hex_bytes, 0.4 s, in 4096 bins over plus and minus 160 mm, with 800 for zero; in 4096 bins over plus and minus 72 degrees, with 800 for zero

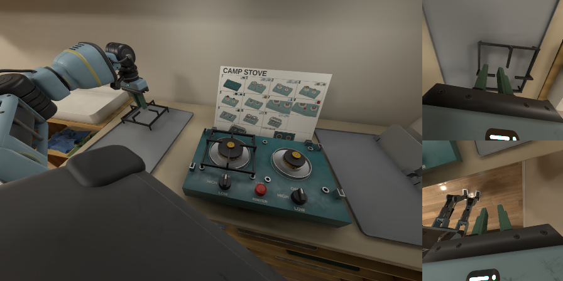R 424 250 -47, -1 100 0, 98 1 -21, 23. L -322 357 571, 0 100 0, -90 0 44, 21. Base. Head 35 46. Camera 470, 0 72 69, 100 0 0

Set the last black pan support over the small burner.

800800800800800800CB081E9D18497F981074DCFF800800800800800
